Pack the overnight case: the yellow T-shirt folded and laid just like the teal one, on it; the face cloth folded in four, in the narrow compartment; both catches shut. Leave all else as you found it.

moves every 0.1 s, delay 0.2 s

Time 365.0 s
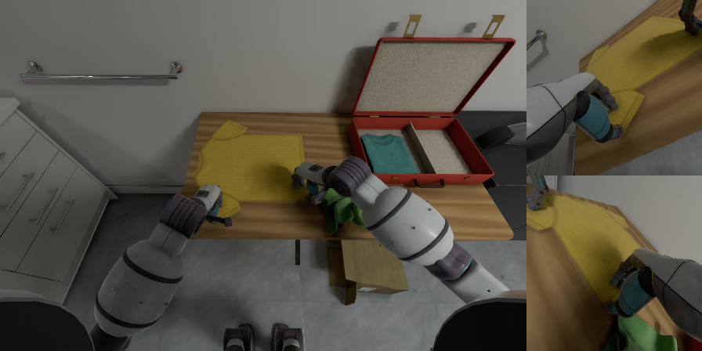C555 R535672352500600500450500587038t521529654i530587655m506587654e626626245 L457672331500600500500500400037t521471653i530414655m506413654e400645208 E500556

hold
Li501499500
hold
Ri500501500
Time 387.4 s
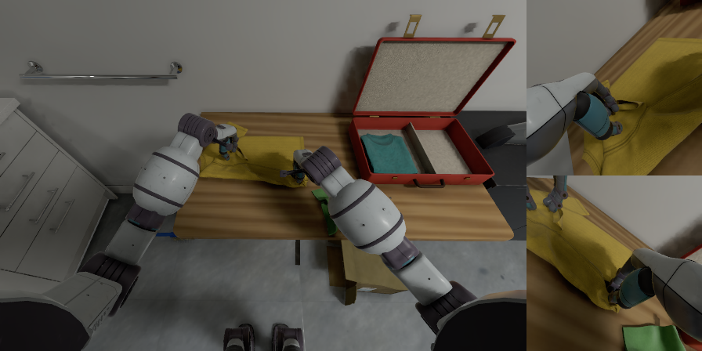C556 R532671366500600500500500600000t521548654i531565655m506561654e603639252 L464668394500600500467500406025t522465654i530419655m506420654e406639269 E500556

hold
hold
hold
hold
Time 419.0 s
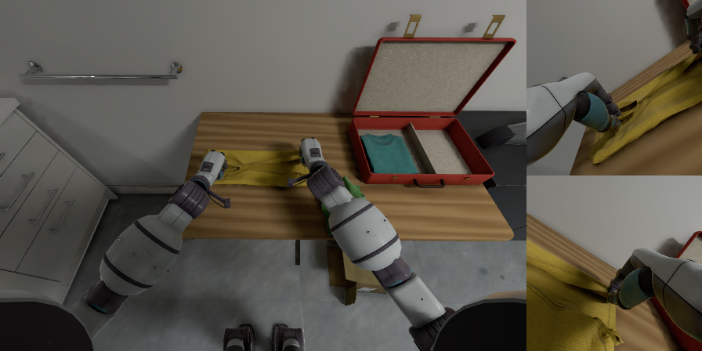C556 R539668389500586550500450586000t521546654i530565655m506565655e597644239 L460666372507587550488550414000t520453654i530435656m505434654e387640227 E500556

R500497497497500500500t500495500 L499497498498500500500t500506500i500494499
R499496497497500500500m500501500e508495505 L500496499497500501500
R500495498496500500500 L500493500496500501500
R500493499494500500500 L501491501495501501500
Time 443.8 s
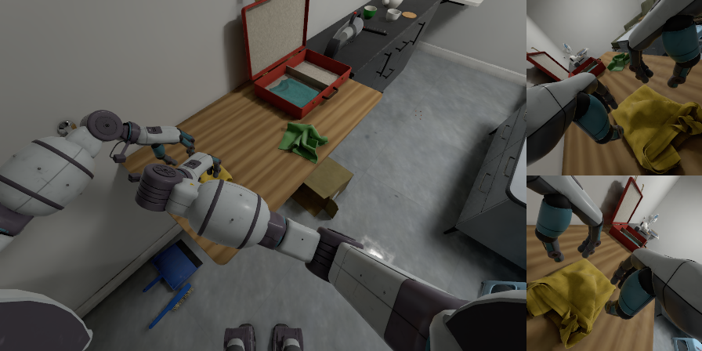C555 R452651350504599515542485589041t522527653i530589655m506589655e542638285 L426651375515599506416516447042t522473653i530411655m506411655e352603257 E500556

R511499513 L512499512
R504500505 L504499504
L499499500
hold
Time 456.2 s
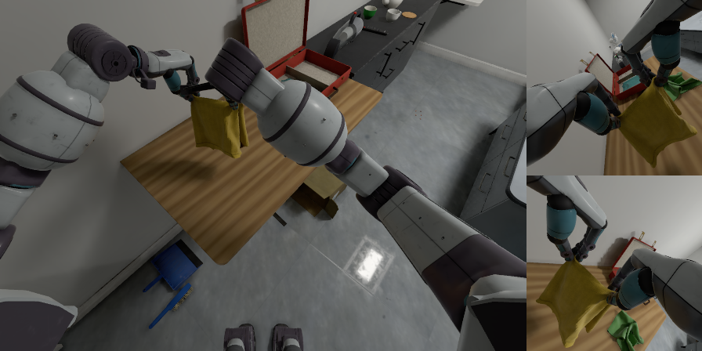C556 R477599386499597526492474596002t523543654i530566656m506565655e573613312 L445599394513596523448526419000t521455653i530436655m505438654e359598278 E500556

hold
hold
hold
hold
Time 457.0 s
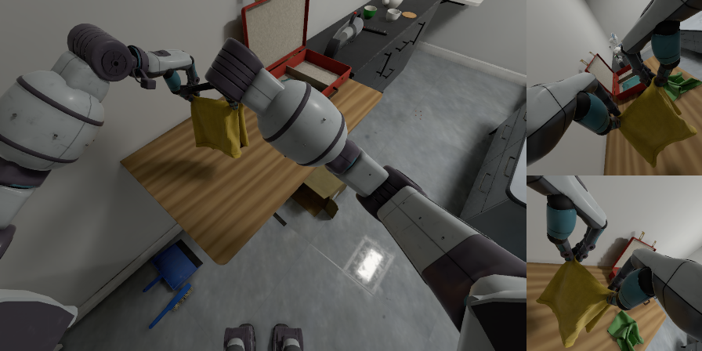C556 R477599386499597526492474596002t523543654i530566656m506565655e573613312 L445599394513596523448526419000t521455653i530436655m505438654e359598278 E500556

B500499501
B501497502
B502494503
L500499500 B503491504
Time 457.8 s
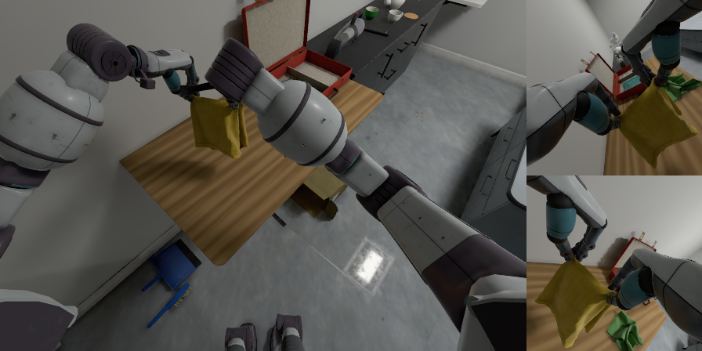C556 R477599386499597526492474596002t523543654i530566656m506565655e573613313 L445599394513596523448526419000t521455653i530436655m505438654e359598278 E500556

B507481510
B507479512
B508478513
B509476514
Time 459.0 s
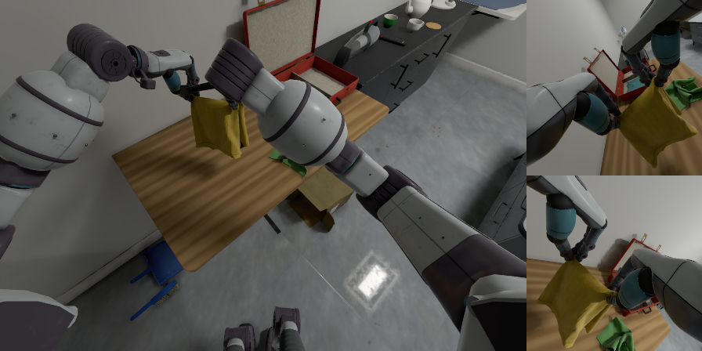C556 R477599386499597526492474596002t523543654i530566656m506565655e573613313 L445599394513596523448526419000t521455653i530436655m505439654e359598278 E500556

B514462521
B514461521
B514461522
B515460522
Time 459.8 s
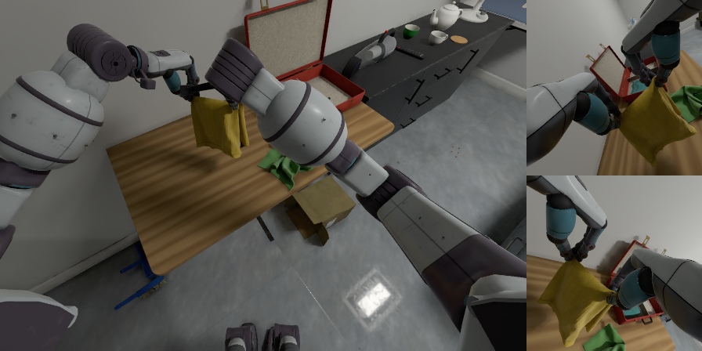C555 R477599386499597526492474596002t524543654i530566656m506565655e573613313 L445599394513596523448527419000t520455653i530436655m505439654e359598278 E500556

B516458523
B516458523
B515458523
B515458523
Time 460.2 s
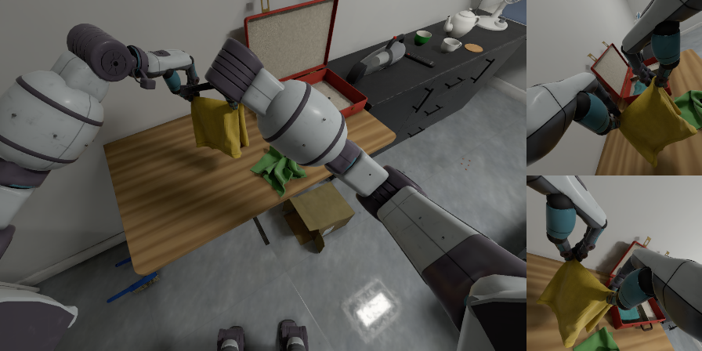C555 R477599386499597526492474596002t524543654i530567656m506565655e573613313 L445599394513596523448526419000t520455653i530436655m505439654e359598278 E500556

B515458523
B515458523
Li499514495 B515459523
B515460522
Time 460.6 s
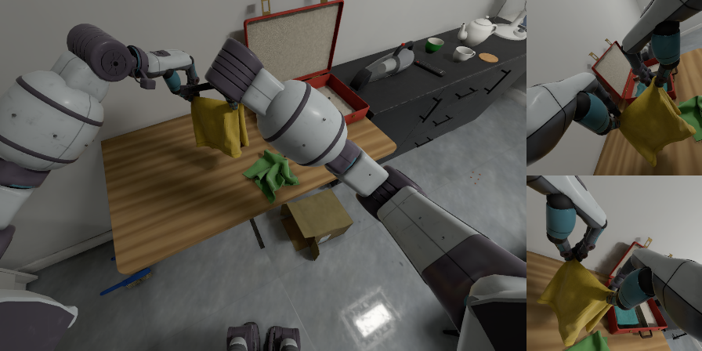C555 R477599386499597526492474596002t524543654i530567656m506565655e573613313 L445599394513596523448526419000t520455653i530436655m505439654e359598278 E500556

B514461521
Li499514494 B514461521
Lt503481494 B514462521
B513464520
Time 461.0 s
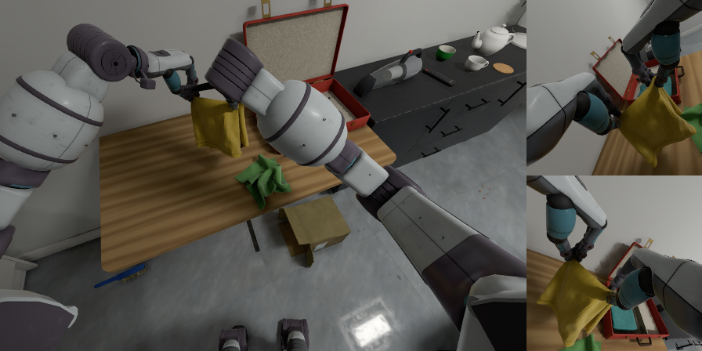C556 R477599386499597526492474596002t524543654i530567656m506565655e573613312 L445599394513596523448526419000t520455653i530436655m505439654e359598278 E500556

B512465519
B512466519
Lm501505498 B512467518
B511469517
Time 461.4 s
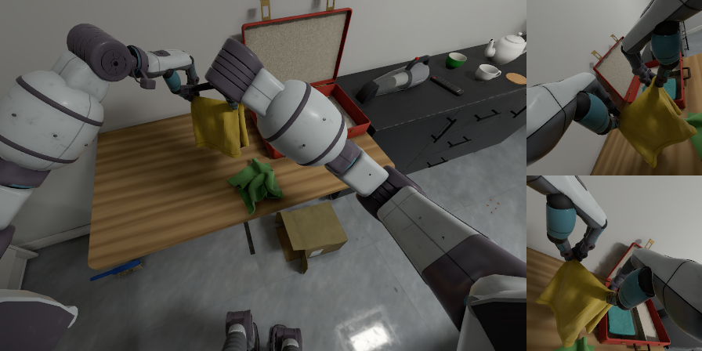C556 R477599386499597526492474596002t524543654i530567656m506565655e573613312 L445599394513596523448526419000t520454653i529435655m505439654e358598278 E500556

B511471516
B510473515
B509474514
B508476513
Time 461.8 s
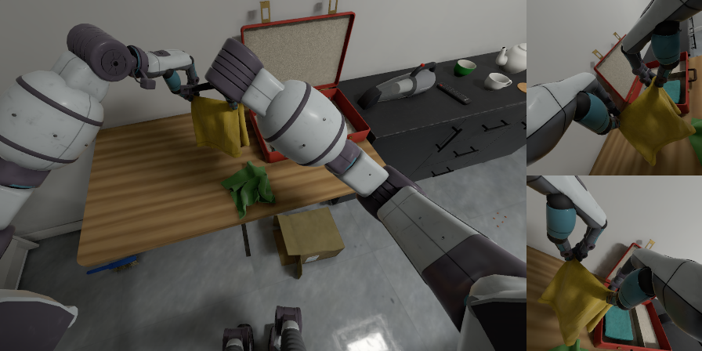C556 R477599386499597526492474596002t524543654i530567656m506565655e573613312 L445599394513596523448526419000t520454653i529436655m506439654e358598278 E500556

B508477513
B507479511
B507482510
B506484509
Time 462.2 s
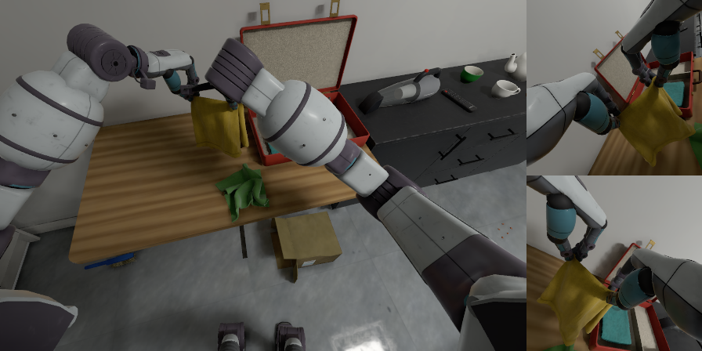C556 R477599386499597526492474596002t524543654i530567656m506565655e573613313 L445599394513596523448526419000t520454653i529436655m506439654e359598278 E500556

B505486508
B504488507
B503490505
B502492504
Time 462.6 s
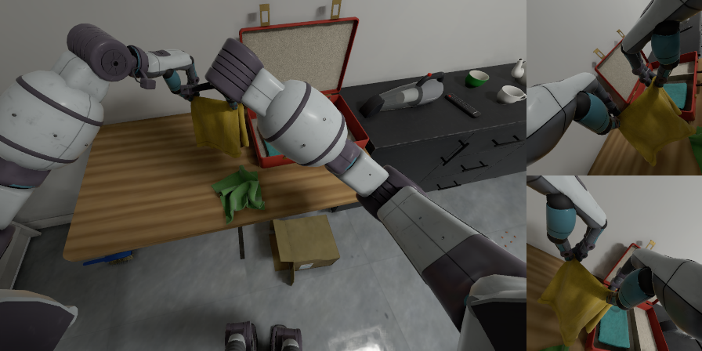C556 R477599386499597526492474596002t524543654i530567656m506564655e573613312 L445599393513596523448526419000t520454653i529436655m506439654e359598278 E500556

R500500500 B502495503
B501497502
hold
hold
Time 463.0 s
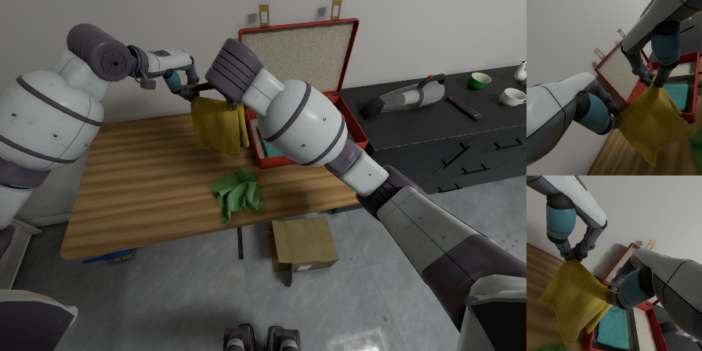C555 R477599386499597526492474596002t524543654i530567656m506564655e573613313 L445599394512596523448526419000t520454653i529436655m506439654e358598278 E500556

B501499501
B501497501
B502496502
B502496502
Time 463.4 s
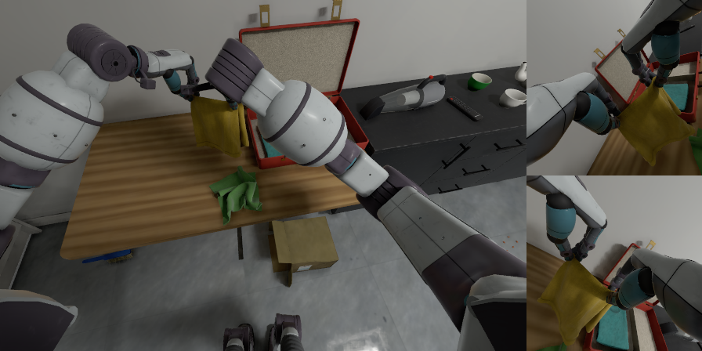C555 R477599386499597526492474596002t524543654i530567656m506564655e573613313 L445599394513596523448526419000t520454653i529436655m506439654e359598278 E500556

B502495503
B502494503
B502493504
B502492504
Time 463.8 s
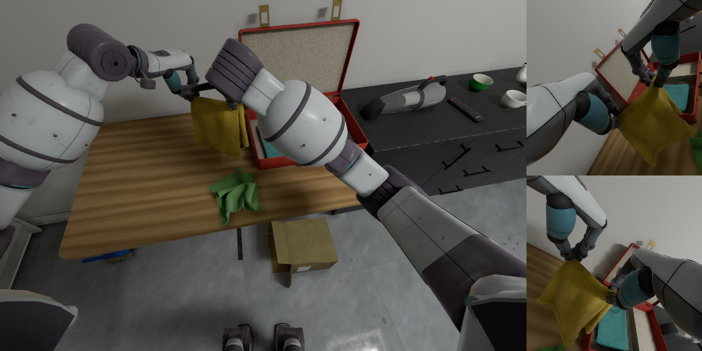C556 R477599386499597526492474596002t524543654i530567656m506564655e573613312 L445599393513596523448526419000t520454653i529436655m506439654e359598278 E500556

B503492504
B503492505
B503491505
B503490505
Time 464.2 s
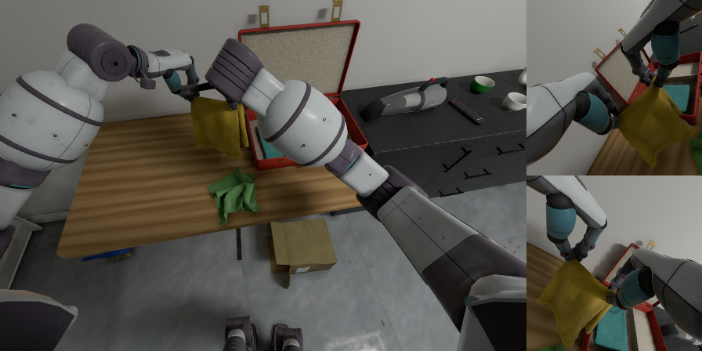C555 R477599386499597526492474596002t524543654i530567656m506564655e573613313 L445599394513596523448526419000t520454653i529436655m506439654e359598278 E500556

B504490505
B504490506
B504489506
B503489506
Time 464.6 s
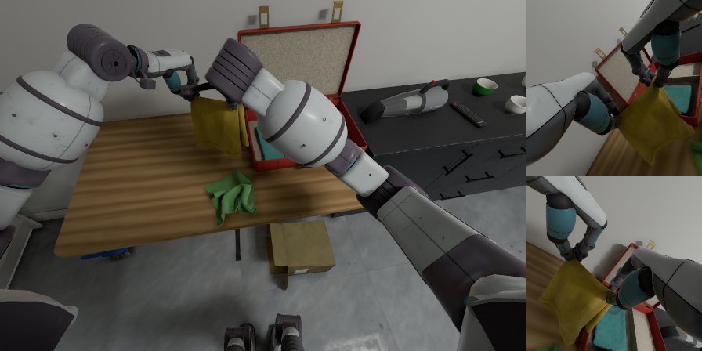C555 R477599386499597526492474596002t524543654i530567656m506564655e573613313 L445599394513596523448526419000t520454653i529436655m506439654e359598278 E500556

B503489506
B504490506
B504490506
B504490506
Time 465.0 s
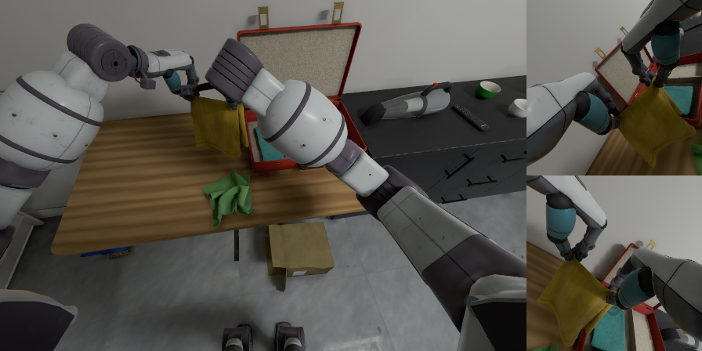C556 R477599386499597526492474596002t524543654i530567656m506564655e573613312 L445599393513596523448526419000t520454653i529436655m506439654e359598278 E500556

B503490505
B503490505
B503490505
B503491505
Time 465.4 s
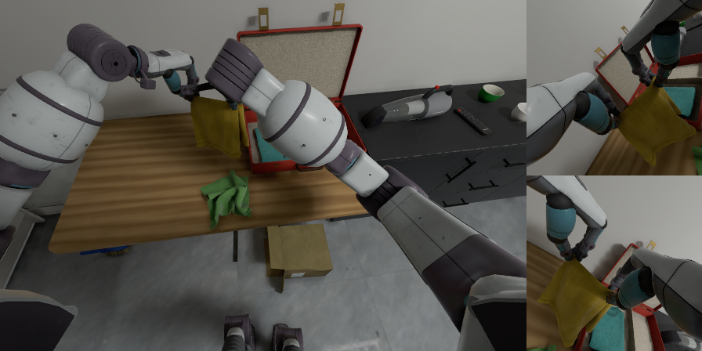C556 R477599386499597526492474596002t524543654i530567656m506564655e573613312 L445599393513596523448526419000t520454653i529436655m506439654e359598278 E500556

B503492504
B503493504
B503493504
B502494504
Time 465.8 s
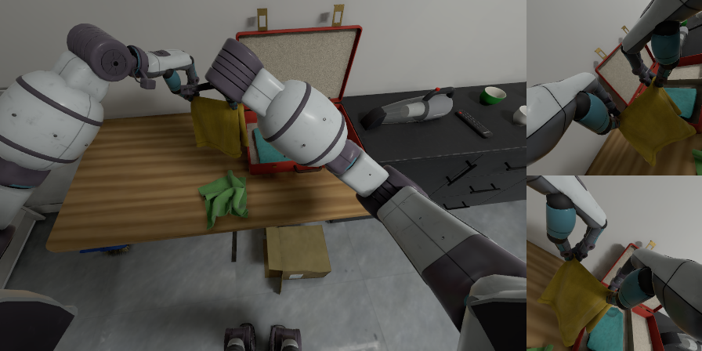C555 R477599386499597526492474596002t524543654i530567656m506564655e573613313 L445599394513596523448526419000t520454653i529436655m506439654e359598278 E500556

B502494503
B501495502
B501496502
hold
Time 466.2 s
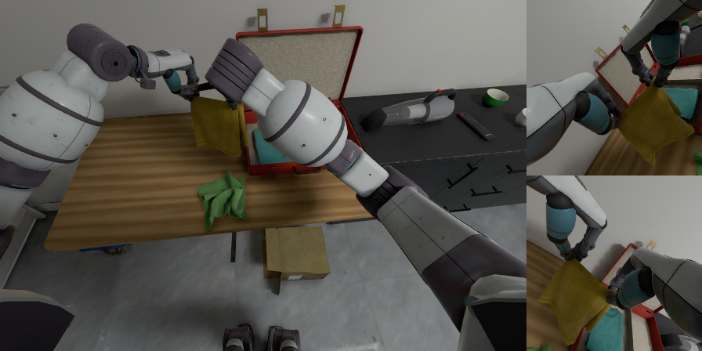C556 R477599386499597526492474596002t524543654i530567656m506564655e573613312 L445599394513596523448526419000t520454653i529436655m506439654e359598278 E500556

B501498501
hold
hold
hold
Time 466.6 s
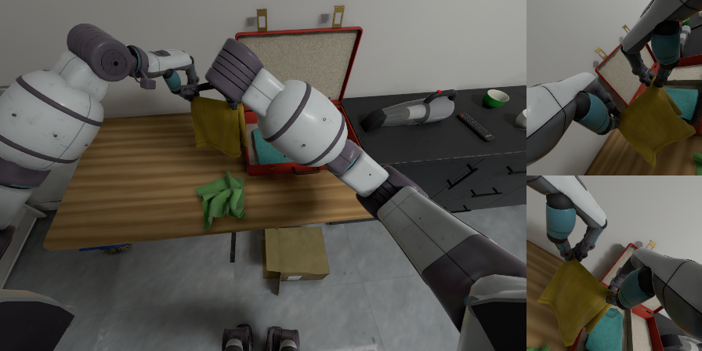C556 R477599386499597526492474596002t524543654i530567656m506564655e573613312 L445599394513596523448526419000t520454653i529436655m506439654e359598278 E500556

hold
hold
hold
hold
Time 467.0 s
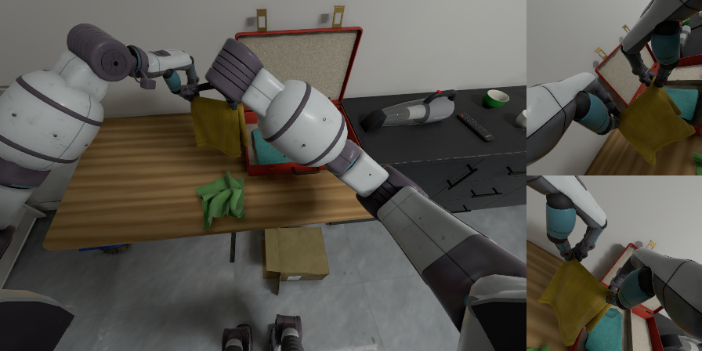C556 R477599386499597526492474596002t524543654i530567656m506564655e573613312 L445599394513596523448526419000t520454653i529436655m506439654e359598278 E500556

hold
hold
hold
hold
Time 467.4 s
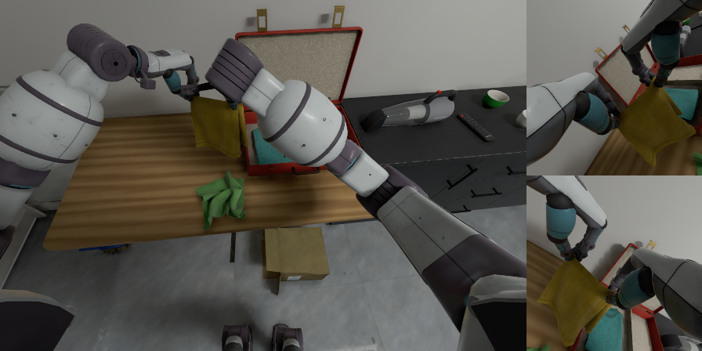C556 R477599386499597526492474596002t524543654i530567656m506564655e573613312 L445599394513596523448526419000t520454653i529436655m506439654e359598278 E500556

hold
L500500500
hold
hold
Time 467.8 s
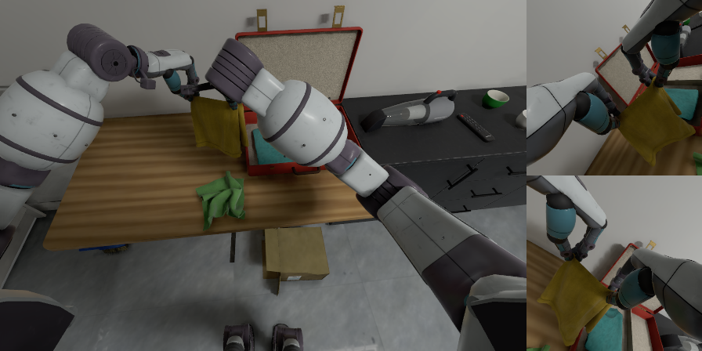C556 R477599386499597526492474596002t524543654i530567656m506564655e573613312 L445599394513596523448526419000t520454653i529436655m506439654e359598278 E500556

hold
hold
hold
hold
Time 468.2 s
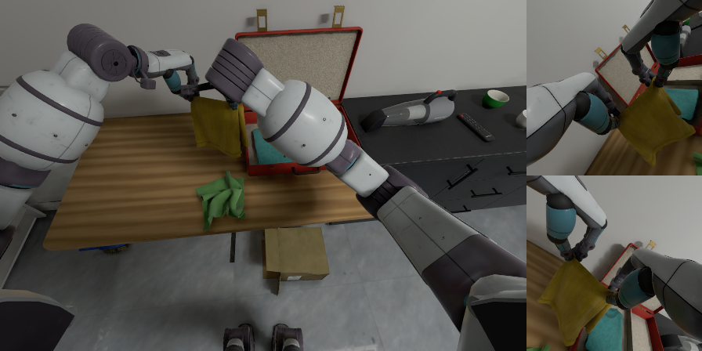C556 R477599386499597526492474596002t524543654i530567656m506564655e573613312 L445599394513596523448526419000t520454653i529436655m506439654e359598278 E500556

hold
hold
R505500503500499500500 L504500502500499500500
R510499506 L509499505501498500500
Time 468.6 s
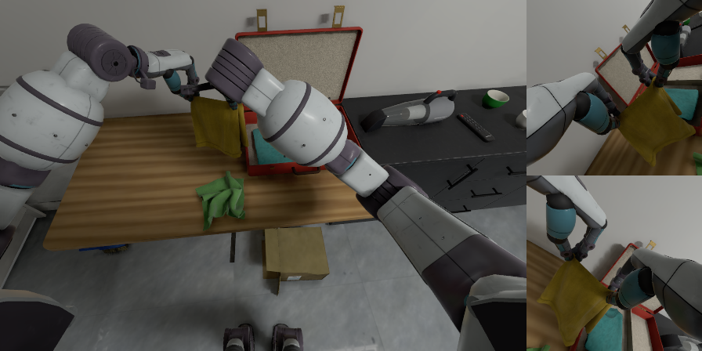C556 R477599386499597526492474596002t524543654i530567656m506564655e573613312 L445599394513596523448526419000t520454653i529436655m506439654e359598278 E500556

R514499509501498500500 L514499507501498500500
R515499510501497500500 L515499507501498500500
R517500511501497500500 L516499508501497500500
R517499513501497500500 L516499509501497500500
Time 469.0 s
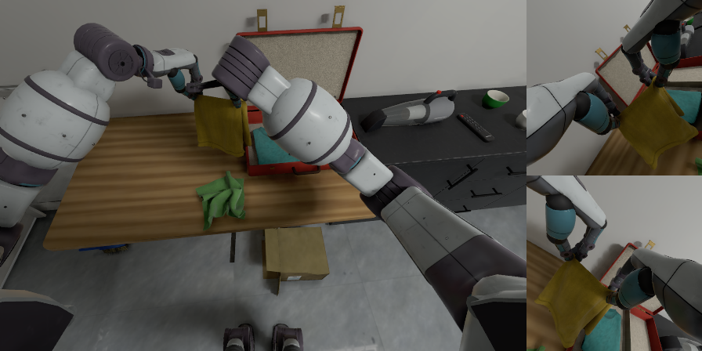C555 R480599388499596526490474596002t525543654i530567656m506564655e576612312 L448599395512596524450527418000t520454653i529436655m506439654e362600280 E500556

R518499514501497500500 L517499510501497500500
R519499515502497500500 L518500511502497500500
R520500515502496500500m500493497 L519499512502497500500
R521500516501496500500e522493497 L519499512502496500500
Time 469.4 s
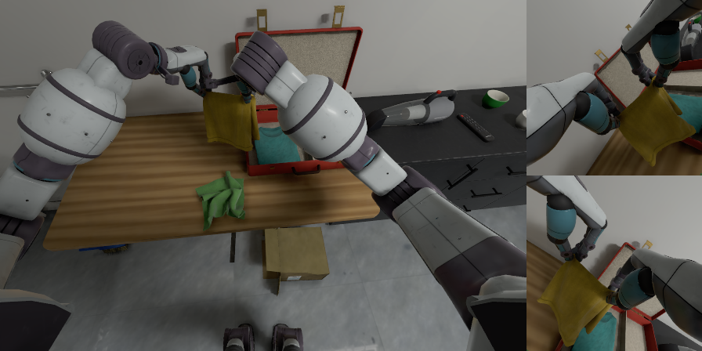C555 R487599393498596528486472595002t525543654i530566656m506564655e583611311 L454599399512596526453528416000t520454653i529436655m506439654e367602286 E500556

R521500518501496500500 L520499513502496500500
R521500519502496500500 L521500514502496500500
R521500519502496500500 L520500515502496500500
R521499520502496500500 L520500515502496500500
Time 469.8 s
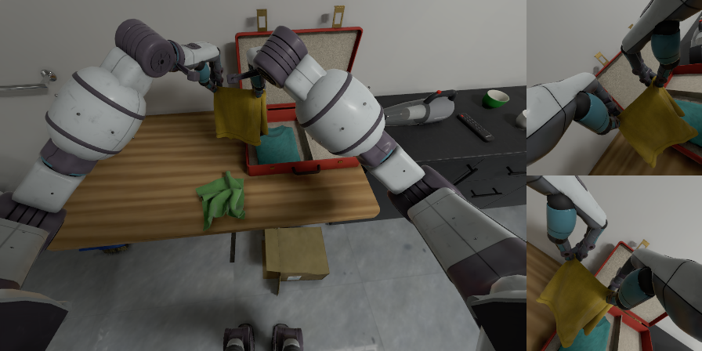C556 R495598400497596529481471594002t525543654i530567656m506564655e591609310 L462598404510595528458530415000t520454653i529436655m506439654e375605291 E500556

R521500520502496500500 L520501516502496500500
R521500521502496500500 L520500517502495500500
R521500523502496500500 L521500518502495500500
R522501525502495500500 L523500519503495500500
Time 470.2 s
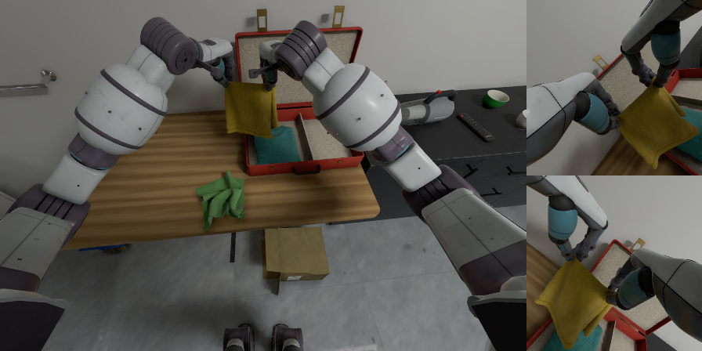C556 R504598408496595532475468592002t525543654i530567656m506564655e598606308 L471598411509595531463532413000t520454653i529436655m506438654e384607298 E500556

R522502526502495500500 L522501520503495501500
R522502526502496501500e514490499 L522501520503495501500
R519502525503496501500 L520502520503496500500
R518502524503495500500 L518503519503496500500
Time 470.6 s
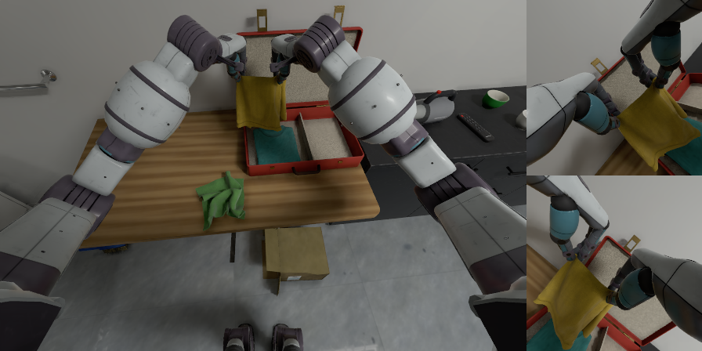C556 R513599418494594534469466589001t525543654i530567656m506563655e603603308 L480599419507594534469534411000t520454653i529436655m506438654e395609304 E500556

R516503522502495500500 L515503517502496500500
R513502520502496501500 L513503514502496500500
R509504516502497501500 L508505511502496500500
R506506513502497500500 L506507509503497500500
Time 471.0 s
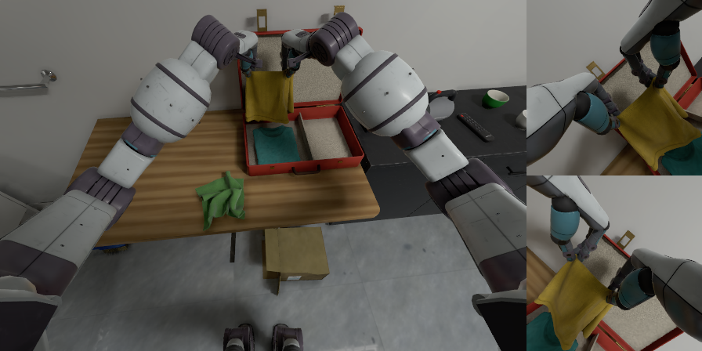C556 R520599428492593536464464586001t525543654i530567656m506563655e607599308 L487600427504593537474537411000t520454653i529436655m506438654e405609309 E500556

R505509510502498500500 L503510508
R503513508502498500500 L503514506502499500500
R503519506502499500500 L502518505502499500500
R502520506502499501500 L501519504
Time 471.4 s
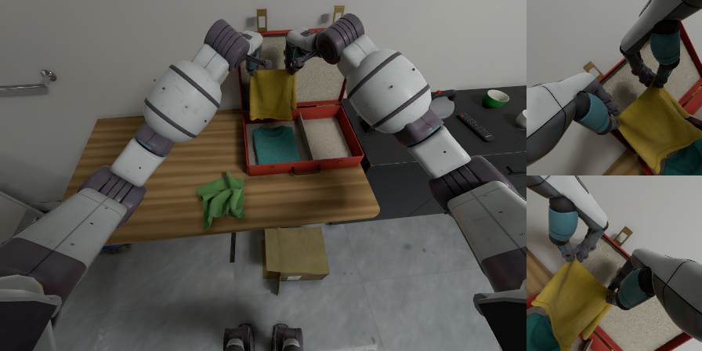C556 R523602434490592538461461583001t525543654i530567656m506563655e608599308 L490602431503592540478539411000t520454653i529436655m506438654e410610310 E500556

R501519505 L500517503502499500500
R500515503502500500500 L500515502
R500510501 L500510501
hold
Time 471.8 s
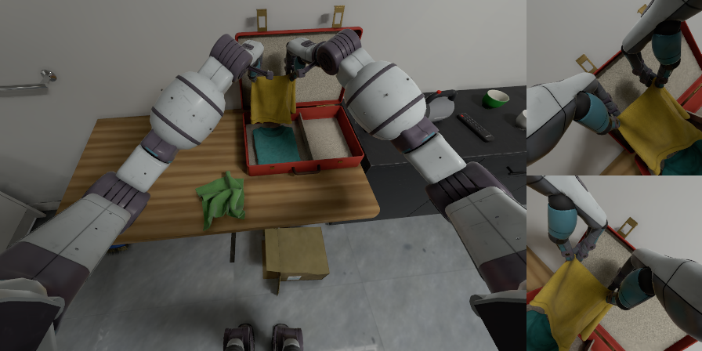C556 R524610437489591539460459582001t525543654i530567656m506563655e607601306 L491610433502591542479541411000t520454653i529436655m506438654e411614308 E500556

hold
hold
hold
hold
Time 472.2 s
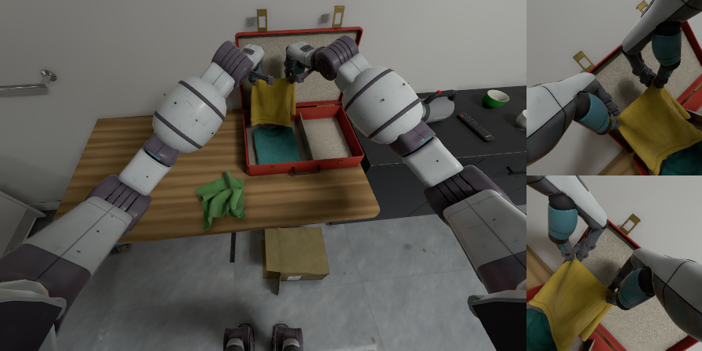C556 R524612437489591541460458582001t525543654i530567656m506563655e607603305 L491612434502591542479542412000t520454653i529436655m506438654e412615307 E500556

hold
hold
hold
hold
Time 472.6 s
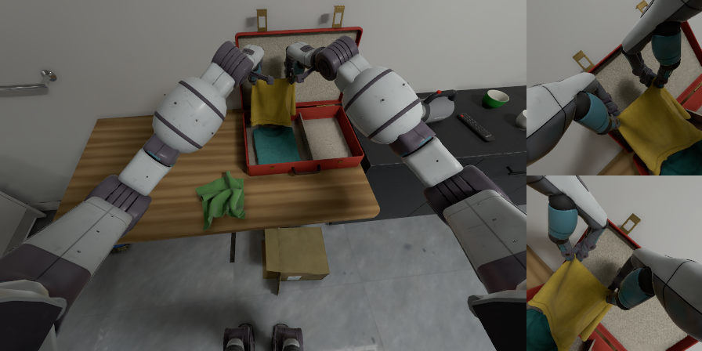C556 R524612437489591541460458582001t525543654i530567656m506563655e607603305 L491612434502591542479542412000t520454653i529436655m506438654e412615307 E500556

hold
hold
hold
R499502503 L499501503
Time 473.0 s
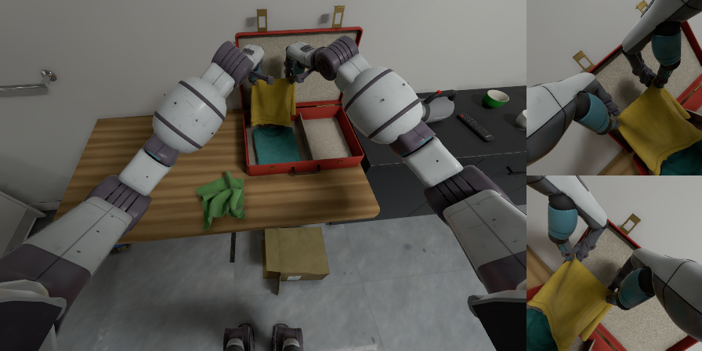C556 R524612437489591541460458582001t525543654i530567656m506563655e607603305 L491612434502591542479542412000t520454653i529436655m506438654e412615307 E500556

R497503506 L497503506501500501500
R496505509501499500500 L496505508
R496506509 L496507509
R497509508501500500500 L496508509501500500500e498498501
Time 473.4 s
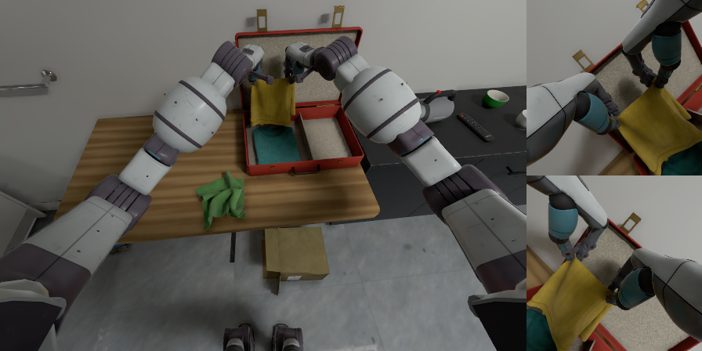C555 R523613439489591541460459582001t525543654i530567656m506563655e606603306 L490613435502590543479542412000t520454653i529436655m506438654e412615307 E500556

R498510507 L497509508
R498512507501500500500 L497511507501500500500
R498513506502500500500 L498513505502500500500
R499514503 L499514503
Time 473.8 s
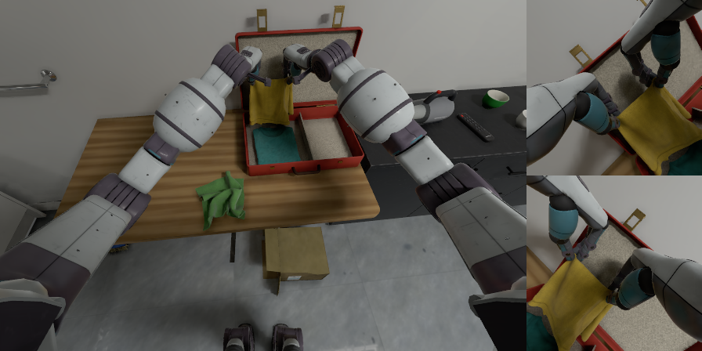C556 R522616442489590542460458581001t525543654i530567656m506563655e603604307 L489616438501590544479543412000t520454653i529436655m506438654e412614308 E500556

R500513499 L500514500
R501510494500499500500 L500511494500501500500
R501510488 L501510487
R502510484500499499500 L501509484499501500500
